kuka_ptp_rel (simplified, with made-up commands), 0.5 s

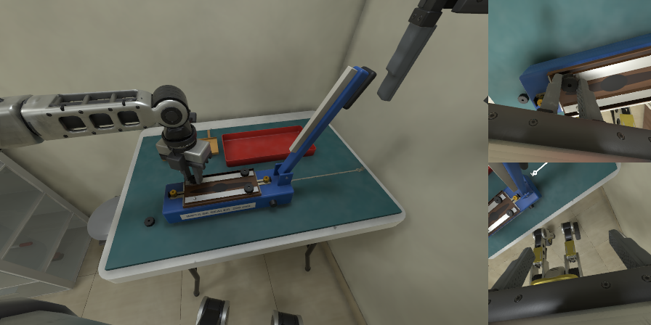R joints 143 44 -110 106 -50 98 -122, 358 -184 397, 0 0 -100, 0 -100 0, 110. L joints 81 51 -90 113 82 -86 54, 400 195 111, 0 0 -100, -15 -99 0, 24. Torso joints 363. Base. Head 9 47. Camera 119 13 496, 67 11 -73, 16 -99 0

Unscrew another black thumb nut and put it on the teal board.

R: PTP_REL {A1 0.09, A2 -0.08, A3 0.06, A4 -0.20, A5 0.11, A6 0.16, A7 -0.06}
L: PTP_REL {A1 -1.17, A2 0.05, A3 1.68, A4 0.07, A5 -0.36, A6 -0.93, A7 61.18}
L: GRIP(0.0)
SET_torso({t1 -1.3})
